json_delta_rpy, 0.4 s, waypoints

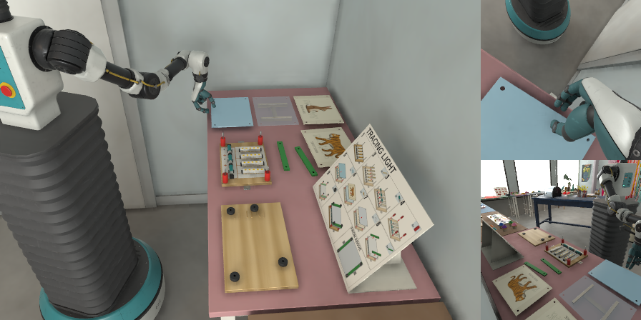R 549 -385 41, 21 -56 -80, -28 75 -60, 23, tips 15 28 124, 23 66 125, 6 66 125, -10 40 66, -21 39 60. Base. Camera -822 -914 906, 75 21 -62, 27 -96 1

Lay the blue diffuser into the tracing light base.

{"arm": {"position": {"x": 1.1, "y": -4.0, "z": -16.4}, "rotation": {"roll": 0.0, "pitch": 0.0, "yaw": 0.3}, "thumb": {"thumb_x": 0.1, "thumb_y": 0.0, "thumb_z": 0.0}, "index": {"index_x": 0.0, "index_y": 0.1, "index_z": 0.0}, "middle": {"middle_x": 0.0, "middle_y": -0.2, "middle_z": -0.1}, "ring": {"ring_x": 0.0, "ring_y": 0.1, "ring_z": 0.0}, "little": {"little_x": 0.2, "little_y": -0.1, "little_z": 0.0}}}
